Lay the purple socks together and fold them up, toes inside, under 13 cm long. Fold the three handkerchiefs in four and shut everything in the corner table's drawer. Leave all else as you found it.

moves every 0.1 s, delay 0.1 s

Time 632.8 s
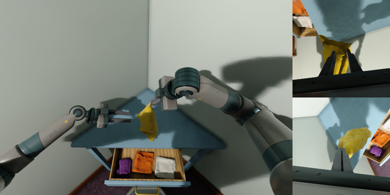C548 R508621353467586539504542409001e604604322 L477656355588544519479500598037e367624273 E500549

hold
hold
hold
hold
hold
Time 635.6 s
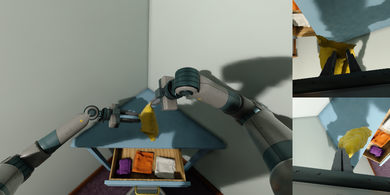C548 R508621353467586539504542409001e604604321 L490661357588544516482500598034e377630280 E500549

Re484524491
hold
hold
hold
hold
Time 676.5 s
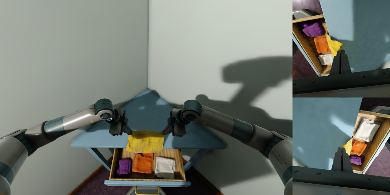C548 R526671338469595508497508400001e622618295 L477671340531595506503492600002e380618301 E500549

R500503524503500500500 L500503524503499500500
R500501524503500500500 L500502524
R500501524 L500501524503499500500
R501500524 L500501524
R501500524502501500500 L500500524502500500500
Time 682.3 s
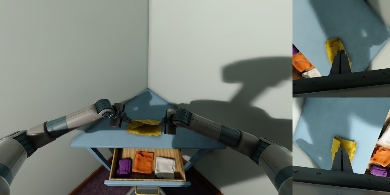C548 R523678355474590534486532406001e616624294 L474676362535590525514468594002e378617301 E500549

R501472506496499500500 L500468504496499500500
R500479504497499500500 L500476502497499500500
R500487502 L500486501
L500492500499500500500
hold
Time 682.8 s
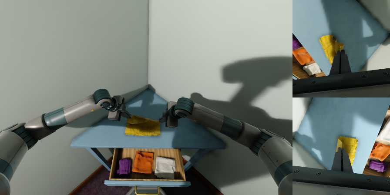C548 R523670357473592530487528405001e616620299 L474667363534591522513472595002e379613305 E500549

hold
hold
hold
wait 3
R500498504500499500500 L500500502500498501500
R500497510499497499500 L499501505500496502500
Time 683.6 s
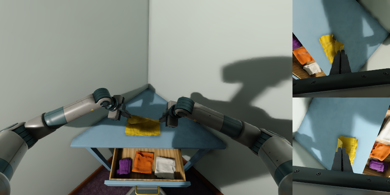C548 R523670357473592530488528405001e616620299 L474667364534591522513473595002e379613305 E500549

R500496519499495498500 L499503511499493503500
R499496527499494497500 L498505515499492504500
R499496532499494496500 L498506519499492504500
R499497534499495497500 L498506522500493503500
R500500532 L499508523
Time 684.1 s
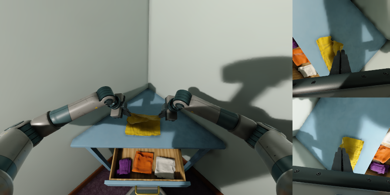C548 R523669367474593526495526404001e613616306 L474669370528593524505474596002e383614308 E500549

R500504530501498499500 L500509524
R501508528 L500511525501499501500
R500512527503500500500 L501513526502499500500
R501515526503500500500 L501514526503500500500
R501516524503500500500 L500515525503500500500
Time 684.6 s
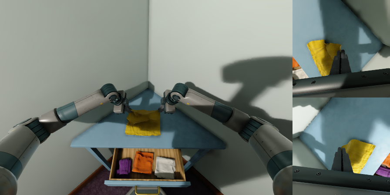C548 R523673379475593527497528404001e609615310 L474675381527593526503473596002e388614311 E500549

R501515522503500500500 L501514523504500500500
R500514520504500500500 L501513521
R500513520504500500500 L501513520504500500500
R501513519504500500500 L500513519
R501513518 L500513518504500500500
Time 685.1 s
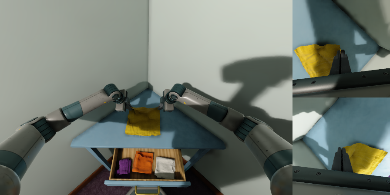C548 R523678387475592531497531405001e605616311 L474680388527592529503469595002e392616313 E500549

R501512515503500500500 L500512516
R500509512 L500509512503500500500
R500506508502500500500 L500506508
L500503504
hold
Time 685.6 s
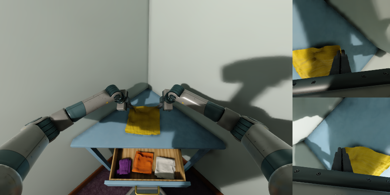C548 R523682392475591533497534406001e603617312 L474684394527591532503466594002e395617313 E500549

R500500500501500500500
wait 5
R500498499
hold
hold
R500502500 L500502500501500500500
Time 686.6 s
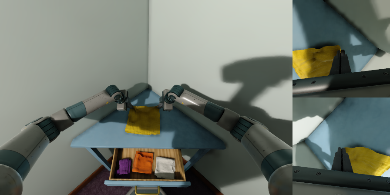C548 R523683392475591534497534406001e603617311 L474684394527591532503466594002e395617313 E500549

R501507501501500500500 L501506502
R502514502502501500500 L502511503502501500500
R503519502 L502515505502501500500
R503519502503501500500 L501515504503501500500
R502516501503501500500 L501513503503501500500
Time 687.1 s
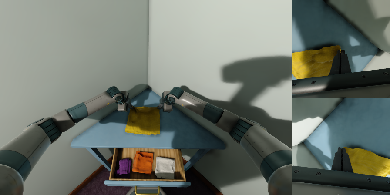C548 R524688393475590536496536407001e602619310 L475688395527590533504464593002e396618313 E500549

R501509498 L500508499
R500503494502501499500 L501502495502501500500
R500500488 L500499490
R500498484501501500500 L499497486501501500500
R500498481501501500500 L498497483501501500500
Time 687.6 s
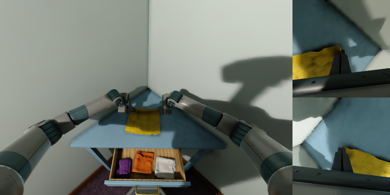C548 R524690391476589538495538408001e603621308 L475690394528589535505462592002e395620311 E500549

R499497480501501500500 L499497481
R499497482501501500500 L500498483501501500500
R499498485 L500498487
L499498492
hold
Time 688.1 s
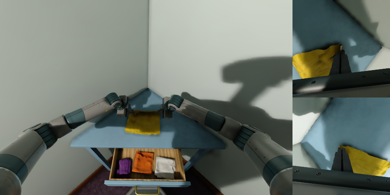C548 R524689385476589539494539408001e605623305 L474690388528589536506461592002e392621308 E500549

hold
hold
R500498496 L500498496
R499497492 L500497493
R499495486 L499496488499500499500
R498494481499500501500 L499495484
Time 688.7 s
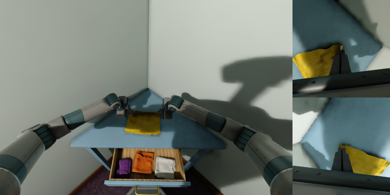C548 R524689383476589539494539408001e606623304 L474689386528589536506461592002e391621307 E500549

R498494477 L498494479
R498494474 L498494477499501499500
R498495473499499501500 L498494476
R498495473 L498495476499501499500
R498497475 L498497477
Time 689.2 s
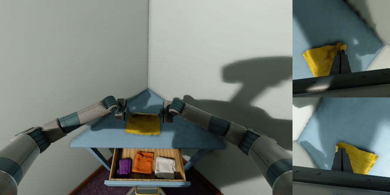C548 R523687374475589538494538408001e610624300 L474687378530589534506462592002e386621304 E500549

R498499476 L498499479
R498500478500500501500 L499499480500501499500
R498500479 L499500480
R499500479 L498500480500502499500
R499500479500500501500 L498501481
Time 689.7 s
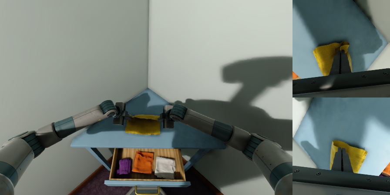C548 R522687366474589538494538408001e612626296 L473687371531589534506463593002e382622299 E500549

R499500480 L499500482
R499501481500499501500 L499501482500501499500
R499504480500499501500 L499503482
R499506480500499501500 L498505481500501498500
R499506481 L499506483
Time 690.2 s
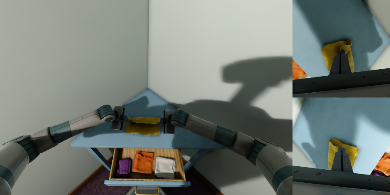C548 R521688358473589538494537407001e614628291 L472688364532589533507462592002e379622295 E500549

R499506484500500501500 L499506486
R500504489500500501500 L499505490
R500502495
hold
hold
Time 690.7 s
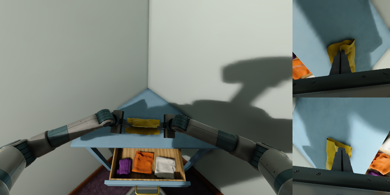C548 R521690354472588537494537407001e615629289 L472690361533588533507462592002e378623293 E500549

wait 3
R500502498 L500502498
R500505497500499500500 L500505496500499500500
R500509495500498500500 L500508494500497500500
R501510495 L500510493
R501510495500498500500 L500509494499497500500
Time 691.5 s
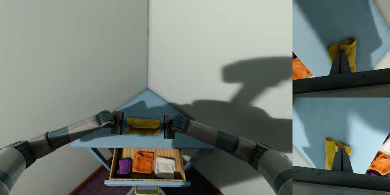C548 R521692354471588537495537407001e615629288 L472693359533588534506463593002e378625291 E500549

R501508497499498500500 L500508496499497500500
R500506497498498500500 L500506497498498500500
R500504497497498500511 L500504497497498500511
R500502496495499500500 L500502495494499500500
R500501494492500500520 L501500493492499500517
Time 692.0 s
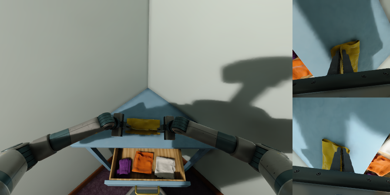C548 R521695353470589534497534406012e615629288 L472695358532589532503466594013e379626291 E500549

R500500491490500500500 L500500491490500500500
R500499488489500500500 L500500488489500500500
R500499486489500500500 L500499486489500501500
R500498484490500499500 L499499482490500502500
R501499482491500498500 L499499480491500503500
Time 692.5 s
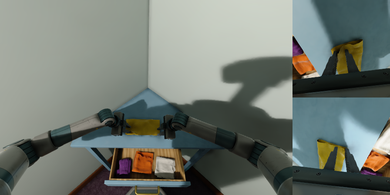C548 R521695348470593521497521402026e614627291 L472696354531593519503479598026e380624294 E500549

R502499481492501497500 L497499479492500504500
R502499482493501496500 L497499480493499504500
R502499484493501496500 L497499483494499504500
R502497487494500496500 L498497486494499504500
R501495490495500496500 L498495489495500504500
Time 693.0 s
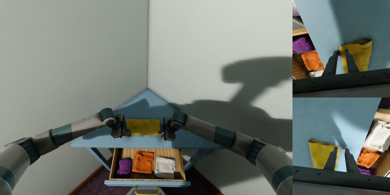C548 R522695342475596512497512401026e613627293 L470696347526596510503489599026e381624295 E500549

R501492492496500497500 L498492491496500503500
R502489494497500497503 L498489494497500503503
R504487496497500498500 L498486497497502504500
R506486498 L498484501498505504500
R508485499498500501500 L498483505499511505500
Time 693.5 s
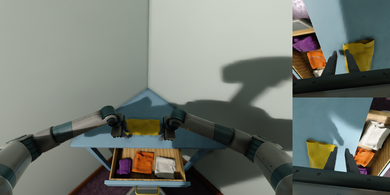C548 R523691340478597508497507400026e613626296 L470692345521598506505493600029e382622299 E500549

R511484500499500502500 L498482508499516505503
R513484500499500503500 L498482512500521506500
R515484500 L498482513500524506500
R515485500499500503500 L498485514501525505500
R514486500 L498487514501526505504
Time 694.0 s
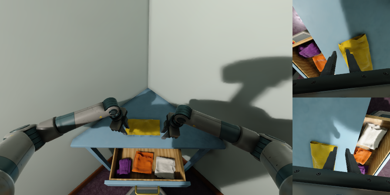C548 R527686340475597506497506400029e618622295 L469685349515599501531494595032e385616307 E500549

R513488500500500503500 L498492514501526504500
R510490500500500502500 L499494513502526504500
R507493500 L499497513502526503500
L500498512502527503500
L499499513502527502500
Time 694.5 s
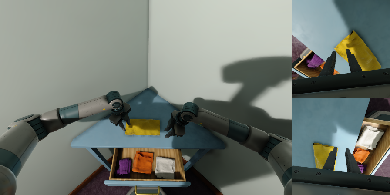C548 R531682341473596506497505400029e622619293 L468683355510599499562495578036e388611314 E500549

L499500512502527502504
L499500512502526502500
L500500512502526502504
L500499512503526501500
L500499512503527501500
